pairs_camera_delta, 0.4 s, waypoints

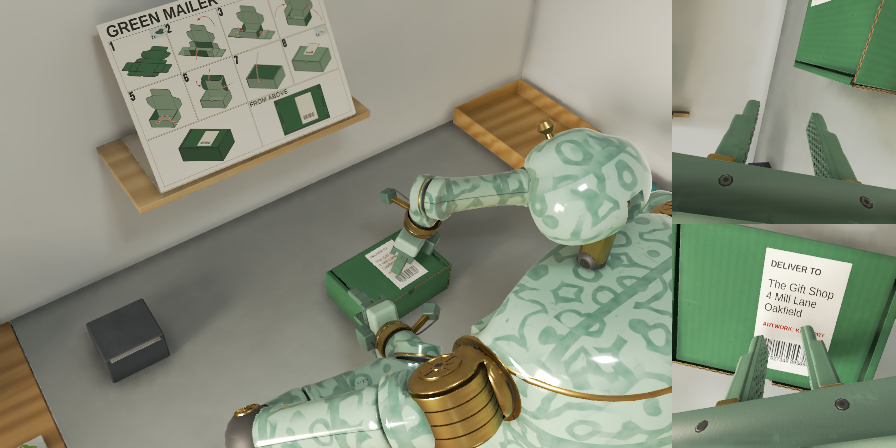R 134 78 1515, -21 61 76, 47 -62 63, 32. L 42 152 1378, -43 -35 83, 21 86 47, 45. Base. Camera 1982, -2 -71 -70

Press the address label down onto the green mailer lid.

R: position x=+8 y=+22 z=+6 rotation rx=-0.2 ry=+0.1 rz=-0.2 | L: position x=+0 y=+0 z=+0 | base forward=+0 left=+0 turn_left=+0.0
